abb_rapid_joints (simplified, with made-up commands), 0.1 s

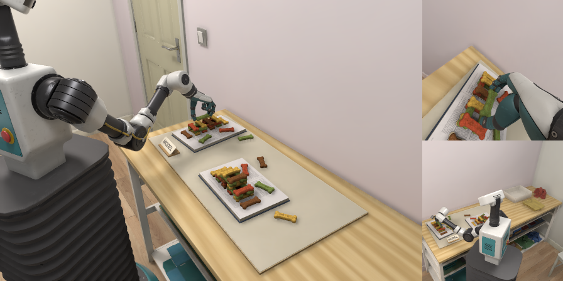R joints 42 -9 76 -26 -82 27, 638 -210 95, 0 -1 -100, 88 -47 0, 65, tips 15 6 124, 24 85 125, 6 86 125, -10 43 55, -22 41 51. Torso joints 320. Base. Camera -488 -884 734, 75 42 -51, 47 -88 -5
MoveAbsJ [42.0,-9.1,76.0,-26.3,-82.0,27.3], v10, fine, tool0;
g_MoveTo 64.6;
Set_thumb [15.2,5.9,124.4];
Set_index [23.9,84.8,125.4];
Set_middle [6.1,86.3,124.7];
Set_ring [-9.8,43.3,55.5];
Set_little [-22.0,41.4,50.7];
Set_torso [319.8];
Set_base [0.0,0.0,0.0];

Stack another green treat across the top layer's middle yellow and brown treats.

MoveAbsJ [41.9,-9.1,76.4,-26.2,-82.2,27.2], v150, fine, tool0;
g_MoveTo 49.8;
Set_thumb [16.3,18.9,124.2];
Set_index [22.9,74.0,124.7];
Set_middle [6.1,84.5,124.5];
Set_ring [-9.9,43.5,55.3];
Set_little [-21.5,41.0,51.6];
Set_base [16.6,10.5,0.0];
